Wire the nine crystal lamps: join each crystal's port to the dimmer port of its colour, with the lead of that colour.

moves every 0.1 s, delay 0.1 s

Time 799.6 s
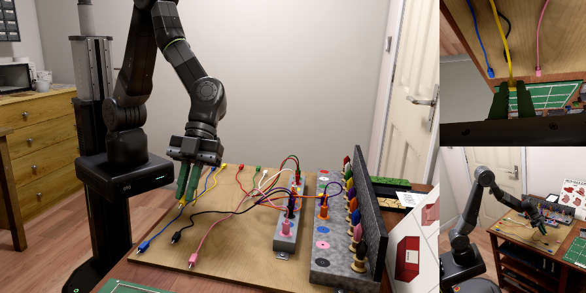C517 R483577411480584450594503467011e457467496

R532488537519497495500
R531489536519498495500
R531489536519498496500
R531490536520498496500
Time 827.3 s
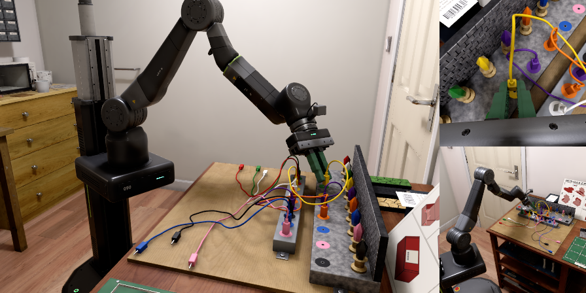C517 R566584445528576442410500457011e487480512

hold
hold
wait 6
R499500500
R499502500
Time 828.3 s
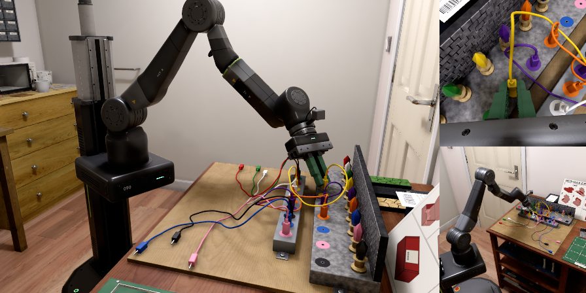C517 R566585445528577442410500457011e488481511

R499504500
R498506500
R498507500
hold
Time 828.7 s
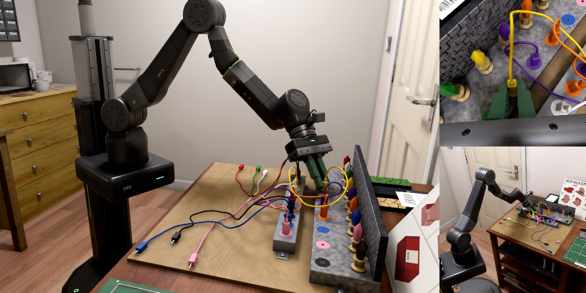C517 R566587445528576442410500457011e489482511

R499502500
hold
hold
R499503500
R498506500
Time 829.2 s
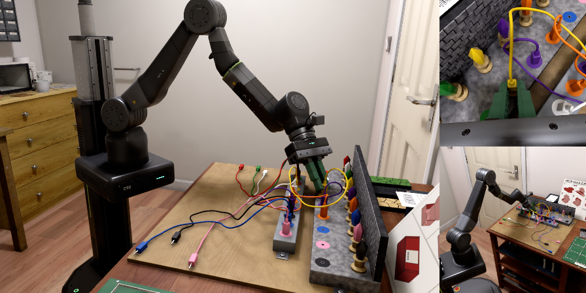C517 R566588445528576442410500457011e489483510

R498508500501500501500
R498509500
R498509500502500501500
R498510500
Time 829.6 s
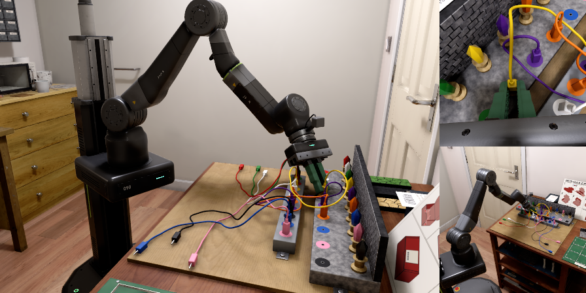C517 R566590445528576442410500457011e490484510

R498511500
R498510500
R498505500501500501500
R498501500
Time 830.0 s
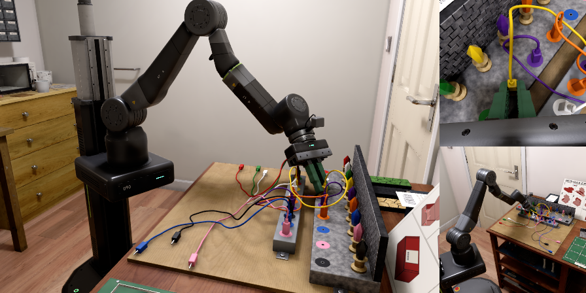C517 R566590445528576442410500457011e490484510

R498500500500501500500
R498499500500501500500
hold
hold
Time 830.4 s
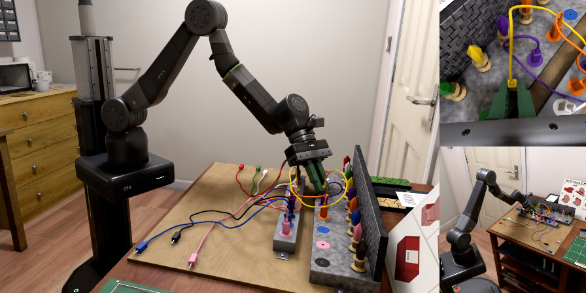C517 R566590445528576442410500457011e490483510

R498499500500500500510
R498499500500500500506
hold
hold
R499499500
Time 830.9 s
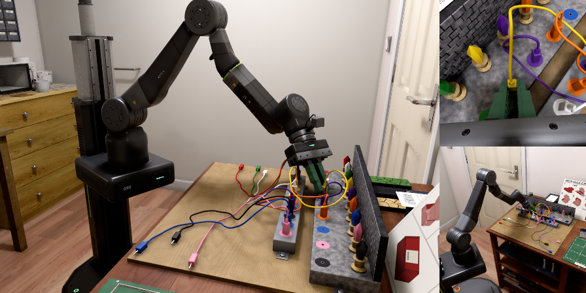C517 R566590445528576442410500457017e490483510

hold
hold
hold
R498493502
R497486503501500500500
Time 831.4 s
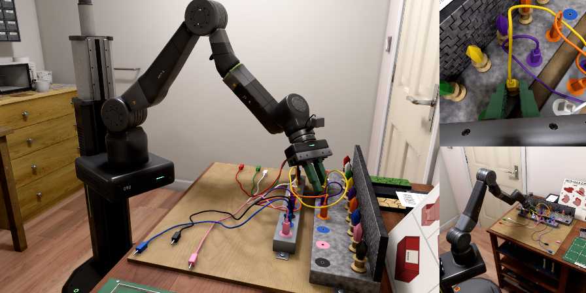C517 R566590445528576442410500457017e490483510

R496476504505502500500
R495470505509504501500
R494467509514505501500
R492468512517506502500
